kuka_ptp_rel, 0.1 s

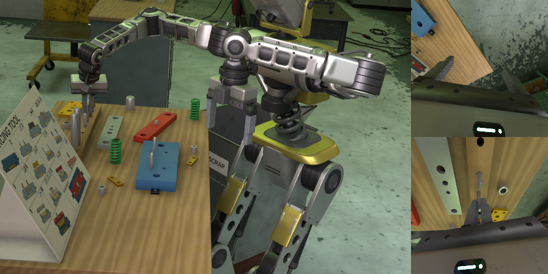R joints 102 85 -114 99 -102 88 -47, 350 -519 72, -12 -23 -97, 88 -48 1, 9. L joints 115 43 -97 96 -71 98 -127, 446 195 265, 0 0 -100, 0 100 0, 110. Torso joints 379. Base. Camera 1494 1148 833, -66 -65 -38, -72 69 7

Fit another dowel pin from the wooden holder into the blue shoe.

R: PTP_REL {A1 0.99, A2 0.48, A3 1.34, A4 1.17, A5 0.30, A6 2.40, A7 0.22}
R: GRIP(0.0)
